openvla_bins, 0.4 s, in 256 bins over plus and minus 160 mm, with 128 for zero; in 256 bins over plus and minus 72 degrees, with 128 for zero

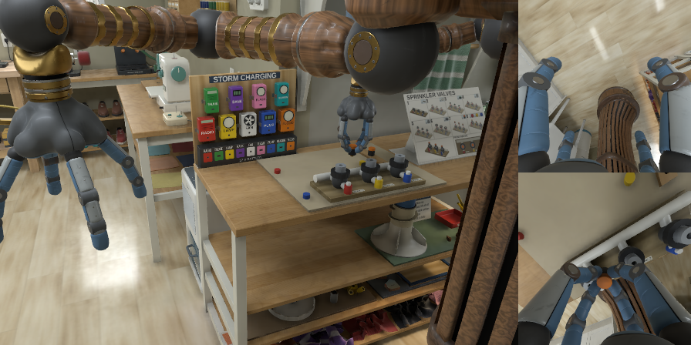R 327 -92 1378, -1 91 41, 58 34 -74, 22, tips 0 -20 179, 20 0 179, 1 21 179, -22 0 179. L -294 59 630, 0 91 40, -65 -31 69, 195, tips 0 110 179, 110 0 179, 0 -110 179, -110 0 179. Camera 639, 0 -91 -41

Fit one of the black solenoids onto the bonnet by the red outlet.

97 139 98 128 72 103 9 128 128 128 128 128 128 127 128 128 128 128 128 127 128 128 128 128 128 255 128 128 128 128 128 128 128 128 128 128 128 128
